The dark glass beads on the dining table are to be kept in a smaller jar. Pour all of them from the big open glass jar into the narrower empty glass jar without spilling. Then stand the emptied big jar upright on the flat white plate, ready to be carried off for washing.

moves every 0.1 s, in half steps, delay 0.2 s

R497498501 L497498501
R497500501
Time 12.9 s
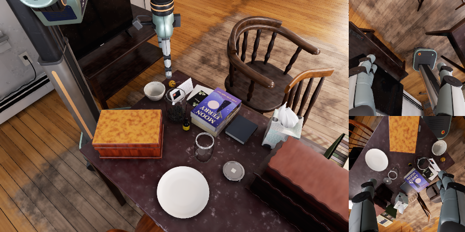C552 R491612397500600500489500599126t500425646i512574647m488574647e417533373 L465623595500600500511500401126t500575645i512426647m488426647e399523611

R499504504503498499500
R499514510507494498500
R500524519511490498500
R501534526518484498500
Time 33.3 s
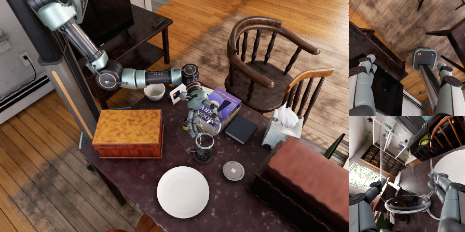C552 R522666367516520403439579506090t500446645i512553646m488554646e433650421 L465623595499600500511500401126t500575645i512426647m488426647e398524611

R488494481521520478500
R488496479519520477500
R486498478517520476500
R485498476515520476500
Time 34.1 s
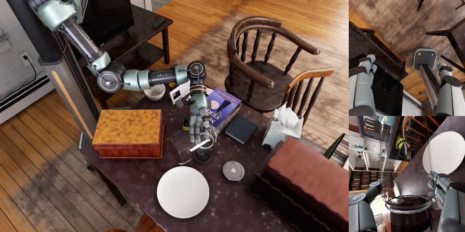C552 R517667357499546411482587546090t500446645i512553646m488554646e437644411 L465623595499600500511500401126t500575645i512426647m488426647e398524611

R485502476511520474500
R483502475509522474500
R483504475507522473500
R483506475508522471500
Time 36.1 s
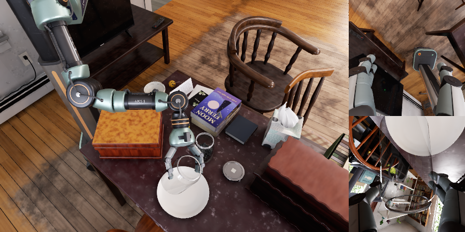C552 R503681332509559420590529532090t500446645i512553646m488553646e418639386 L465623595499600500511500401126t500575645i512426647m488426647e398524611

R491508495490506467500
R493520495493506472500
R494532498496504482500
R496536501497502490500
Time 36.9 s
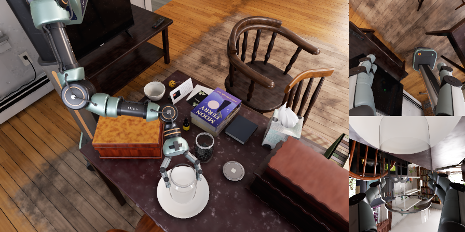C552 R502692330521547414597501525090t500446645i512553646m488553646e413643390 L465623595499600500511500401126t500575645i512426647m488426647e398523611

R497504501
hold
hold
R497502501500500500500t500525499i500478500m500478500
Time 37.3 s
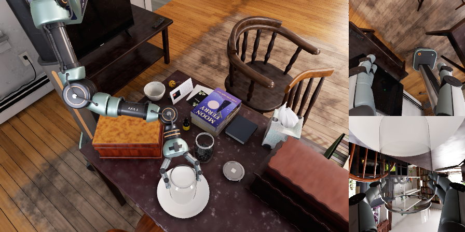C552 R502693330522547414597501525090t500446645i512553646m488553646e414644391 L465623595500600500511500401126t500575645i512426647m488426647e398523611

R498498499t500509500i500493500m500493500
R496496499t500499500i500501500m500501500
Rt500498500i500502500m500502500
Rt500497500i500503500m500503500
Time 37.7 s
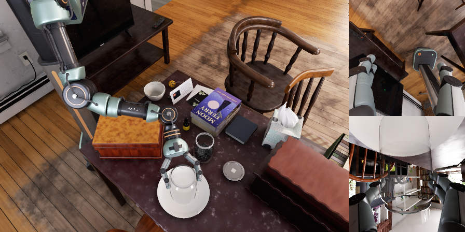C552 R502693330522547414597500525091t500445645i512554646m488554646e413644391 L465623595499600500511500401126t500575645i512426647m488426647e398523611

Rt500497500i500504500m500504500
R499498502t500488500i500511500m500511500
R499496504t500481500i500514501m500516501
R495488513t500485500i500510501
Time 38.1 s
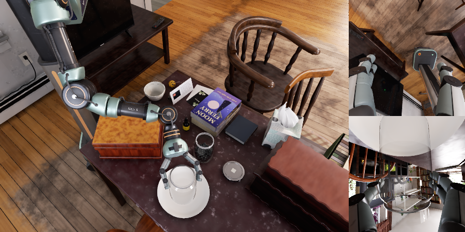C552 R502693330522547414597501525099t500441645i512558646m488558646e413644391 L465623595499600500511500401126t500575645i512426647m488426647e398523611

R492478523t500493500i500509500m500508500
R488466534
R485456541
R484444552
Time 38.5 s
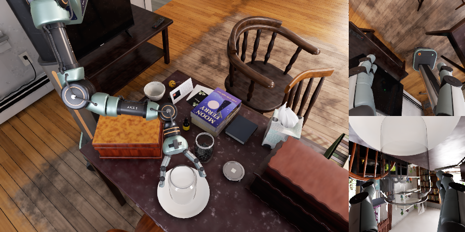C552 R501690334522547414597501525126t500425645i512572647m488574647e410644390 L465623595499600500511500401126t500575645i512426647m488426647e398523611

R484436558
R484434558
R484436552
R486442546
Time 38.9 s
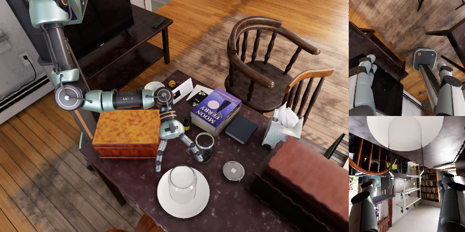C552 R498678345522547414597501525126t500425645i512574647m488574647e406643388 L465623595499600500511500401126t500575645i512426647m488426647e398523611

R490454535
R493472521
hold
hold
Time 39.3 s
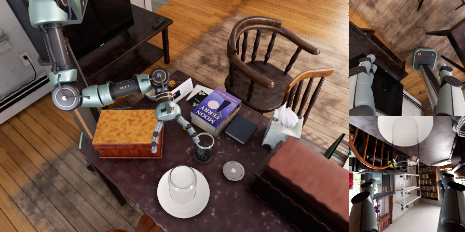C552 R496666355522547414597501525126t500425645i512574647m488574647e405643388 L465623595499600500511500401126t500575645i512426647m488426647e398523611

hold
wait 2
R500500500
hold
hold
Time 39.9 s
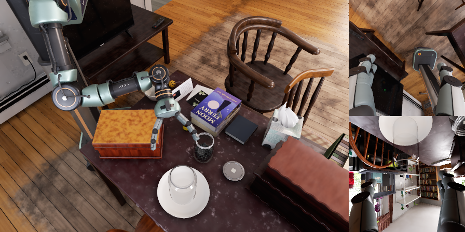C552 R496666355522547414597501525126t500425645i512574647m488574647e405643388 L465623595499600500511500401126t500575645i512426647m488426647e398523611

hold
hold
hold
hold
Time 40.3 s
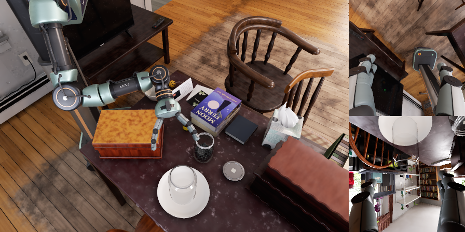C552 R496667355522547414597501525126t500425645i512574647m488574647e405643388 L465623595499600500511500401126t500575645i512426647m488426647e398523611

hold
hold
hold
hold
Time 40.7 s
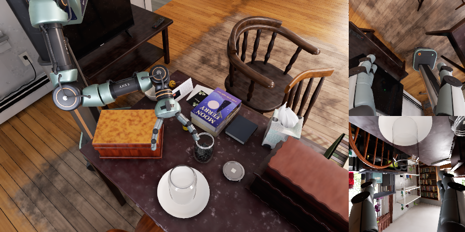C552 R496667355522547414597501525126t500425645i512574647m488574647e405643388 L465623595499600500511500401126t500575645i512426647m488426647e398523611

hold
hold
hold
hold
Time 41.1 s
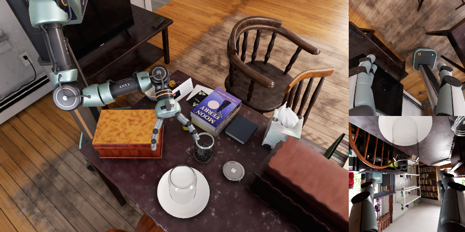C552 R496667355522547414597501525126t500425645i512574647m488574647e405643388 L465623595499600500511500401126t500575645i512426647m488426647e398523611

done
